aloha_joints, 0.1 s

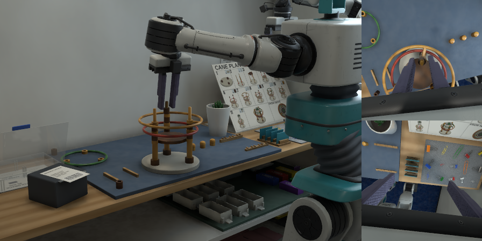R joints 116 46 -94 100 -69 102 -124, 435 -220 304, 0 0 -100, 0 -100 0, 128. L joints 112 62 -106 110 -85 82 -141, 469 296 199, 17 -2 -98, -13 -99 0, 32. Torso joints 389. Base. Camera -804 1261 552, 75 -61 -25, -63 -78 0
[1.957, 1.080, -1.849, 1.915, -1.492, 1.434, -2.456, 0.25, 2.033, 0.808, -1.636, 1.753, -1.204, 1.774, -2.168, 1.00, 0.389, 0.000, 0.000, 0.000]

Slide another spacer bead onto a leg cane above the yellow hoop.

[2.006, 1.098, -1.810, 1.898, -1.444, 1.512, -2.488, 0.25, 2.033, 0.807, -1.636, 1.753, -1.204, 1.774, -2.167, 1.00, 0.389, 0.000, 0.000, 0.000]
